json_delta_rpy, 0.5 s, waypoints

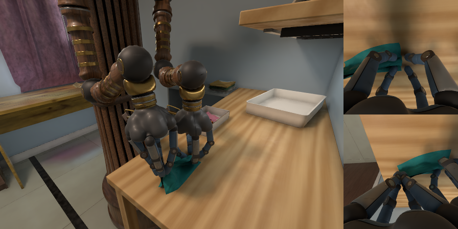R 562 -308 867, 20 0 -98, 70 70 14, 4, tips 0 -10 184, 9 0 183, -3 13 182, -9 1 183. L 561 -152 818, 0 2 -100, -71 71 1, 35, tips 0 28 179, 28 0 179, -1 -27 178, -28 0 179. Base. Camera 825 -540 1178, -62 68 -40, 75 66 -4

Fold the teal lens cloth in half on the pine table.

{"right": {"grip": 0.00, "thumb": {"thumb_x": 0.0, "thumb_y": 23.2, "thumb_z": -11.2}, "index": {"index_x": -27.2, "index_y": -0.7, "index_z": -14.5}, "middle": {"middle_x": 3.3, "middle_y": -26.4, "middle_z": -15.9}, "ring": {"ring_x": 27.8, "ring_y": -0.6, "ring_z": -14.9}}, "left": {"position": {"x": -0.6, "y": -4.1, "z": -3.1}, "rotation": {"roll": 0.3, "pitch": 0.2, "yaw": 0.0}, "grip": 0.10, "thumb": {"thumb_x": 0.0, "thumb_y": -9.7, "thumb_z": 0.0}, "index": {"index_x": -8.1, "index_y": -0.2, "index_z": 0.3}, "middle": {"middle_x": 0.5, "middle_y": 7.7, "middle_z": 0.8}, "ring": {"ring_x": 9.8, "ring_y": 0.0, "ring_z": 0.1}}, "base": {"forward": 0.1, "left": -0.1, "turn_left": 0.0}}
